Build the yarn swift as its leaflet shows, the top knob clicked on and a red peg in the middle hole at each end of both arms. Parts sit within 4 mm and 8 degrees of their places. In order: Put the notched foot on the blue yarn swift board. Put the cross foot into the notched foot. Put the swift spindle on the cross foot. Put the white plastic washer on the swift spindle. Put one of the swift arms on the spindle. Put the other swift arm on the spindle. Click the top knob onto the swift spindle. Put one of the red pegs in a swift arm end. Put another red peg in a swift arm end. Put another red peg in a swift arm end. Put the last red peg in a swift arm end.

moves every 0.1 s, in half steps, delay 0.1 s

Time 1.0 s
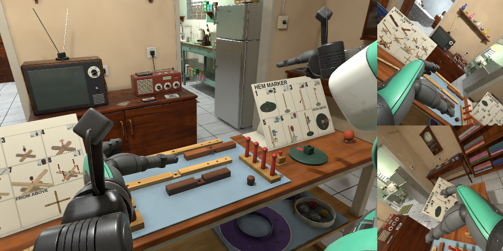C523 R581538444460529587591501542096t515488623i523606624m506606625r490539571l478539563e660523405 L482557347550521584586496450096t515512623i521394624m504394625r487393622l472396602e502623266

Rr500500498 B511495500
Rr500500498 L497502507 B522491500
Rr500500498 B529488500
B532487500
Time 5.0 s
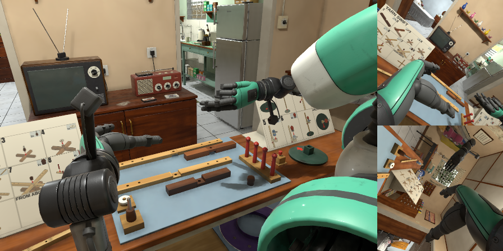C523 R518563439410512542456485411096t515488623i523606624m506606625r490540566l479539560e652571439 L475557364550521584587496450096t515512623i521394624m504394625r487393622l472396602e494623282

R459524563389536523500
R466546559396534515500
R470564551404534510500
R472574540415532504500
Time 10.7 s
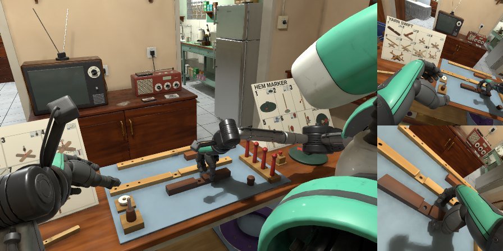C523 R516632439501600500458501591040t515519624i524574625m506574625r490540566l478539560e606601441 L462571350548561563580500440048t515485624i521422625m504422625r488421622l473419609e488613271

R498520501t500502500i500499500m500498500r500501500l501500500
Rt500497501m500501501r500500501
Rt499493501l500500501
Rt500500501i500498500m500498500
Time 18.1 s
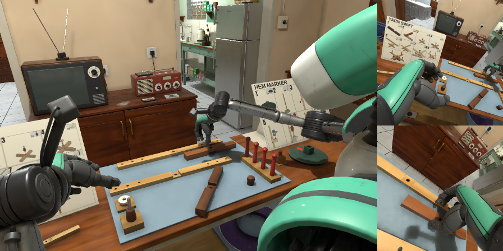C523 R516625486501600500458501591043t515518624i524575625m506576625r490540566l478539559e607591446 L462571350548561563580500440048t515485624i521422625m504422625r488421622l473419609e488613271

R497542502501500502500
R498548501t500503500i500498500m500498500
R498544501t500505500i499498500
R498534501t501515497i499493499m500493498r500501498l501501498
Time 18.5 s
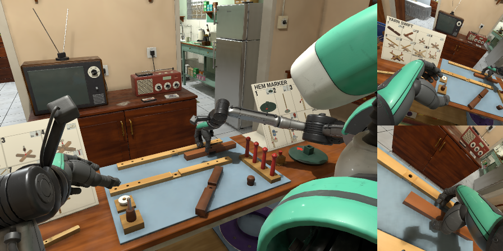C523 R516632486500600500458500591040t515520624i524574625m506575625r490540566l478539559e608594445 L462571351548561563580500440048t515485624i521422625m504422625r488421622l473419609e488613271

R497520502t500503500i500499500m500499500r500501500l501500500
Rt500497501r500500501
Rt499492501
Rt500500501i500498500m500498500
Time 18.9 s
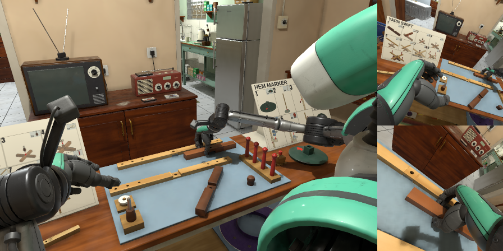C523 R516635486500600500458500591035t515523624i524572625m506573625r490540566l479539559e608595445 L462571350548561563580500440048t515485624i521422625m504422625r488421622l473419609e488613271

Rt500508500i500492500m500492500
Rt500512500i500489500m500489500
Rt500506499i500498500m500490500
Rt501509498i499498499m500498499r500500499
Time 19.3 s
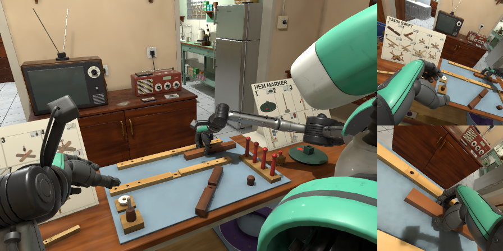C523 R516635487500600500458500591027t515526625i524567626m506567626r490540566l479539559e608595445 L462571351548561563580500440048t515485624i521422625m504422625r488421622l473419609e488613271

Rt503526491i498491496m500492495r500500497l500501498
Rt505539483i498483494m499485492l500500497
Rt505541480i498480493m499482491r500500497
Rt505540481i497479493m499480491r500500497l501500498
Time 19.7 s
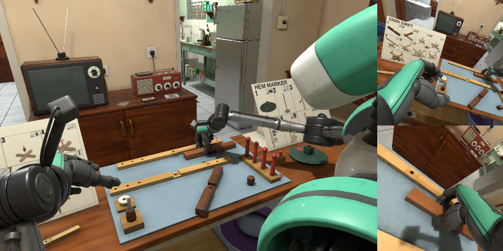C523 R516635486500600500458500591024t515529624i524568625m506568625r490540564l479539557e608595445 L462571351548561563580500440048t515485624i521422625m504422625r488421622l473419609e488613271

Rr500500497l501501498
Rr500500497l501501498
Rt504539481i498478493r500500497l500500498
hold
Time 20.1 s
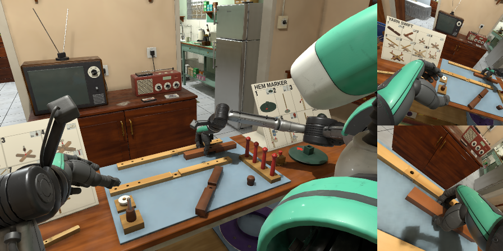C523 R516635486500600500458500591024t515529624i523568625m505567625r490540560l479540555e608595445 L462571351548561563580500440048t515485624i521422625m504422625r488421622l473419609e488613271

Rr500501497l500500498
R498494501
R498482497
R496466483500508500500r500501499l500501499e507482507
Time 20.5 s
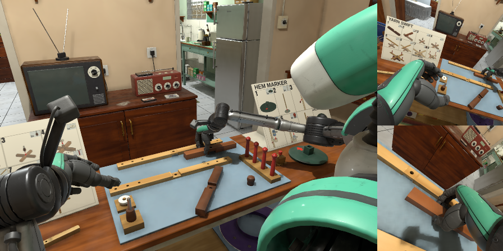C523 R516634486500600500458500591024t515529624i523568625m505567625r490541557l479540552e608595445 L462571351548561563580500440048t515485624i521422625m504422625r488421622l473419609e488613271

R493460463499516498500
R492462440500524497500
R490470421500530497500r499501499l500501499
R487478413500536497500
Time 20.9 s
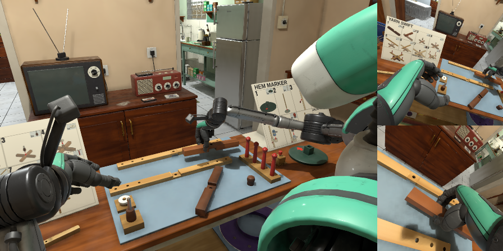C523 R515626477501600500470500595024t515529624i523568625m505567625r490542557l478541552e606593445 L462571351548561563580500440048t515485624i521422625m504422625r488421622l473419609e488613271

R488486410499538498500
R489492409499536498500
R488496410500536497500e450500489
R489502415499534496500e455446510
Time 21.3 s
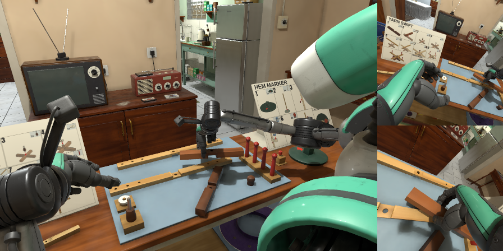C523 R514623458501600500495500600024t515529624i523568625m505567625r490542556l478542551e597596442 L462571351548561563580500440048t515485624i521422625m504422625r488421622l473419609e488613271

R491504425499530496500e463402524
R495504430498532497500e461384518
R494506423498534497500e448392503
R494506426498534497500e446410489
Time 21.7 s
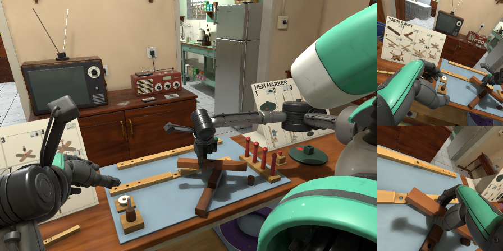C523 R511623441502600500517500598024t515529624i523568625m505567625r490542556l478542551e587581444 L462571351548561563580500440048t515485624i521422625m504422625r488421622l473419609e488613271

R493512439498528497500e454442484
R494516457499520498500e467466484
R497526478499510498500e481484491
R498524494499504498500e496492498
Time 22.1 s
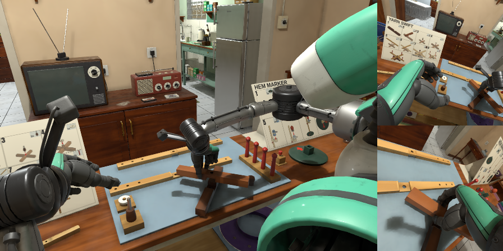C523 R511625429503600500534499594024t515529624i523568625m505567625r490542556l478542551e577569441 L462571350548561563580500440048t515485624i521422625m504422625r488421622l473419609e488613271

hold
hold
hold
R496504498500498500500
R494506495500496503500e505484504
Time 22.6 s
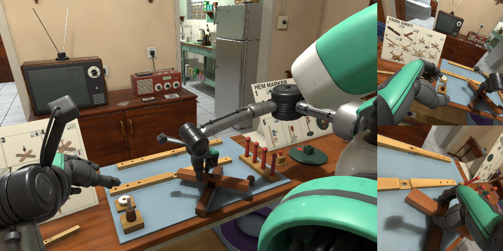C523 R511627429503600499535500594024t515529624i523568625m505567625r490542556l478542551e575568441 L462571350548561563580500440048t515485624i521422625m504422625r488421622l473419609e488613271

R494506492501496504500e501478502
R495506493e501478502
R497510495501498502500e503484500
R497514500e503486500
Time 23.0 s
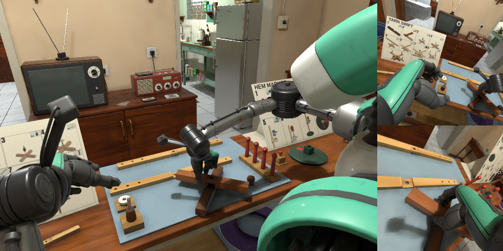C523 R510628428501600500533500595024t515529624i523568625m505567625r490542556l478542551e575565441 L462571351548561563580500440048t515485624i521422625m504422625r488421622l473419609e488613271

R498516501e503486500
R498520501e500488500
R497524502e499484498
R498530504t504538482r500501500e495482496
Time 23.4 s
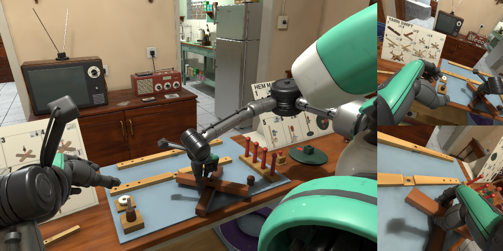C523 R510631427500600501532499595024t515529624i523568625m505567625r490542556l478542551e574564440 L462571351548561563580500440048t515485624i521422625m504422625r488421622l473419609e488613271

R500524503e499488498
R498516501e500492500
Re504496502
hold
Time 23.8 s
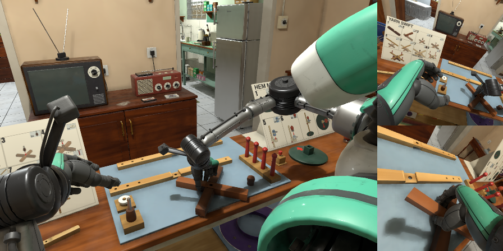C523 R510635427501600501532499595024t515529624i523567625m505567625r490543556l478542551e573562439 L462571350548561563580500440048t515485624i521422625m504422625r488421622l473419609e488613271

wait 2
Rt501521493i499489497m500490496
Rt500499500i500499500m500499500
Ri500501500m500501500
Rt500499500i500502500m500502500
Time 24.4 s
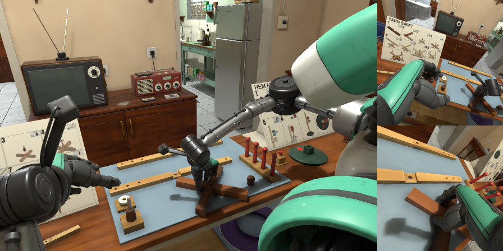C523 R510635427500600501532499595025t515528624i523568625m505568625r490543556l478542551e573562439 L462571350548561563580500440048t515485624i521422625m504422625r488421622l473419609e488613271

Rt500499500i500502500m500502500
Rt500498500i500502500m500502500
Rt500492500i500506500m500506500r500498503l500499503
Rt500494500i500505500m500505500r500497504
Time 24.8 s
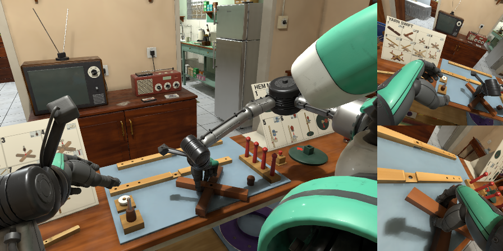C523 R510635427501600500532499595031t515525624i524571625m505571625r490543556l478542551e573562439 L462571350548561563580500440048t515485624i521422625m504422625r488421622l473419609e488613271

Ri500502500m501502500r500498506l501498506
Ri500498500m501499500
Rt501500500i500498500l500500503
Rr500500502l500500502
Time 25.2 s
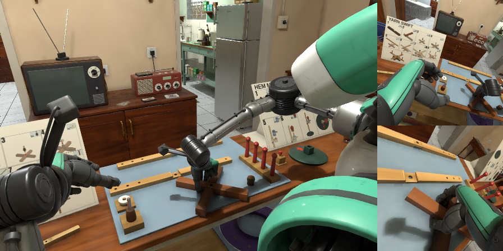C523 R510635427501600500532499595039t515520624i524573625m506574625r490540563l478539557e573562439 L462571350548561563580500440048t515485624i521422625m504422625r488421622l473419609e488613271

Rr500500502
Rr500500502
Rr500500502l501500501
R498498501t500499500i500502500m500502500
R498486501
R498470501
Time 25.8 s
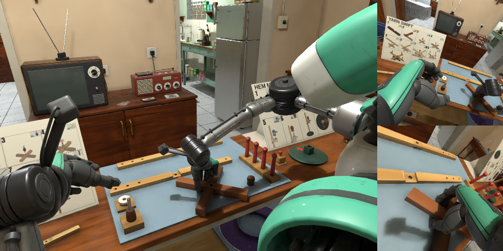C523 R510634427501600500532499595040t515519624i524574625m506575625r490540566l479539559e573562439 L462571351548561563580500440048t515485624i521422625m504422625r488421622l473419609e488613271

R494452499t500499500e511454502
R486450490499498506500e504444495
R473462475500492514500e500458493
R459478463501486522500e494478492
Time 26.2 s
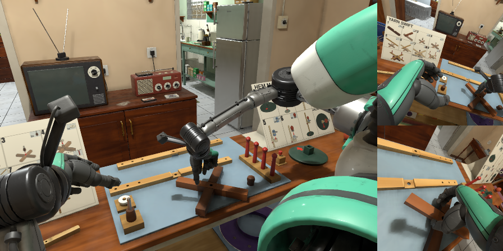C523 R508625426498600500531501595042t515519624i524575625m506576625r490540566l479539559e574555439 L462571351548561563580500440048t515485624i521422625m504422625r488421622l473419609e488613271

R448486454503484528500
R441490449502482530500
R439494445503480532500
R440494447502480533500
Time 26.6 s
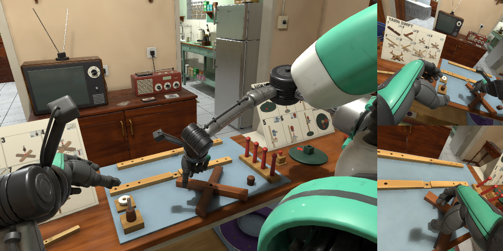C523 R497621416478598501519504598042t515518624i524575625m506576625r490540566l479539559e571553437 L462571351548561563580500440048t515485624i521422625m504422625r488421622l473419609e488613271

R440494447502482533500
R438492448502482533500
R438494448502480533500
R438494448502480533500
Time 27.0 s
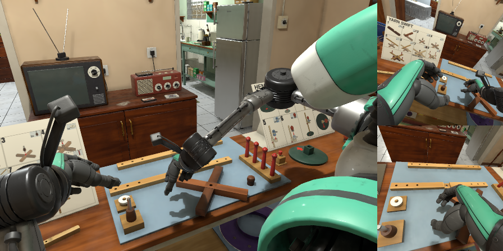C523 R484618404456590498505505600042t515518624i524575625m506576625r490540566l479539559e566555434 L462571350548561563580500440048t515485624i521422625m504422625r488421622l473419609e488613271

R440494447502480533500e482532488
R441500449502482530500e483556490
R444508456503484528500e485568489
R454516469502488520500e486560488
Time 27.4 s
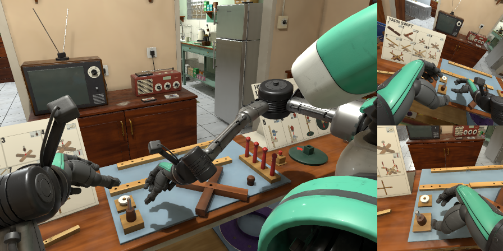C523 R471617393438578492491503600042t515518624i524575625m506576625r490540566l479539559e562562431 L462571350548561563580500440048t515485624i521422625m504422625r488421622l473419609e488613271

R468524486501494512500e491546491
R482522496e495526493
hold
hold
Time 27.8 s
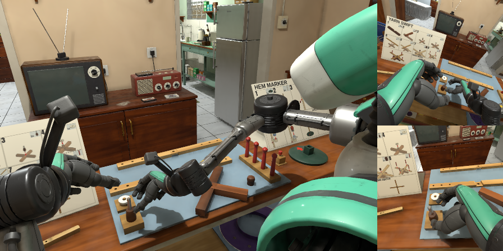C523 R465620390433574490487501599042t515518624i524575625m506576625r490540566l479539559e560572428 L462571351548561563580500440048t515485624i521422625m504422625r488421622l473419609e488613271

R500506503
hold
hold
R493512500
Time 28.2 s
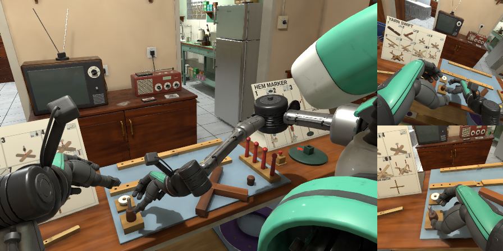C523 R465620390433574490487501599042t515518624i524575625m506576625r490540566l479539559e560573428 L462571350548561563580500440048t515485624i521422625m504422625r488421622l473419609e488613271

R487520499498502501500e498522494
R482532498e497540490
R478540501t500502500i500498500m500497500e497546485
R480538499t500504500m500498500e498540487
